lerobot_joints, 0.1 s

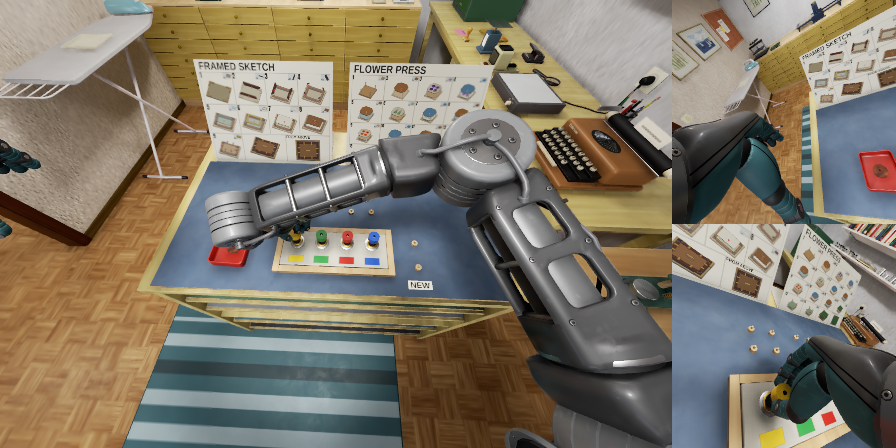R joints 104 12 -107 93 -101 104 -40, 522 -48 945, 0 0 -100, 46 -89 0, 18, tips 14 29 124, 24 61 125, 6 64 125, -10 43 56. L joints 99 53 -61 98 75 -98 40, 560 272 1212, 0 0 -100, -100 0 0, 96, tips 15 12 123, 21 -106 124, 4 -106 125, -13 -107 122. Torso joints 521. Base. Head -24 58. Camera 223 -28 1431, 49 -22 -85, -41 -91 0
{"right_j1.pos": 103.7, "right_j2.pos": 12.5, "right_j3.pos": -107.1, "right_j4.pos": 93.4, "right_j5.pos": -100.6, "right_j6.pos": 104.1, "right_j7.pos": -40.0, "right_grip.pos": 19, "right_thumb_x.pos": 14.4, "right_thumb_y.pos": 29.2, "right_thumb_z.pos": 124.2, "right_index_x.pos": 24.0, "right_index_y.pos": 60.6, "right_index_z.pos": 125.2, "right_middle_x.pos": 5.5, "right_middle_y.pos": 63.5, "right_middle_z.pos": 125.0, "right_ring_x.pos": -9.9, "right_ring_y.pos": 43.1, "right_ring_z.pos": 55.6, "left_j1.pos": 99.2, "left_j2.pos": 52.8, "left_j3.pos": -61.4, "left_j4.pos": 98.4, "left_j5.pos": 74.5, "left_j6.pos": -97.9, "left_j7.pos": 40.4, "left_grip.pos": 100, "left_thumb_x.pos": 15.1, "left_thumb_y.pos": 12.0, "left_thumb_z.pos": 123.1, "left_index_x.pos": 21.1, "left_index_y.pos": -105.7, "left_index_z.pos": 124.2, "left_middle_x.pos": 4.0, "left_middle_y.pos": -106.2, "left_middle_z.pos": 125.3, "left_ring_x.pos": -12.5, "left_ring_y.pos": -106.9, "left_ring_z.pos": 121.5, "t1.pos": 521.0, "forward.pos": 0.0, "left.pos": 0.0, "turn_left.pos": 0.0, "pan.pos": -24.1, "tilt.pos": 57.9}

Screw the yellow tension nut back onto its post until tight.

{"right_j1.pos": 105.1, "right_j2.pos": 5.1, "right_j3.pos": -111.5, "right_j4.pos": 79.1, "right_j5.pos": -83.5, "right_j6.pos": 108.9, "right_j7.pos": -20.9, "right_grip.pos": 3, "right_thumb_x.pos": 17.4, "right_thumb_y.pos": 50.3, "right_thumb_z.pos": 117.2, "right_index_x.pos": 21.8, "right_index_y.pos": 51.5, "right_index_z.pos": 122.3, "right_middle_x.pos": 5.9, "right_middle_y.pos": 52.8, "right_middle_z.pos": 121.3, "right_ring_x.pos": -9.9, "right_ring_y.pos": 43.2, "right_ring_z.pos": 55.6, "left_j1.pos": 99.3, "left_j2.pos": 52.8, "left_j3.pos": -61.4, "left_j4.pos": 98.4, "left_j5.pos": 74.6, "left_j6.pos": -98.0, "left_j7.pos": 40.4, "left_grip.pos": 100, "left_thumb_x.pos": 15.1, "left_thumb_y.pos": 12.0, "left_thumb_z.pos": 123.1, "left_index_x.pos": 21.1, "left_index_y.pos": -105.7, "left_index_z.pos": 124.2, "left_middle_x.pos": 4.0, "left_middle_y.pos": -106.2, "left_middle_z.pos": 125.3, "left_ring_x.pos": -12.5, "left_ring_y.pos": -106.9, "left_ring_z.pos": 121.5, "t1.pos": 520.4, "forward.pos": 0.0, "left.pos": 0.1, "turn_left.pos": 0.0, "pan.pos": -24.1, "tilt.pos": 57.8}
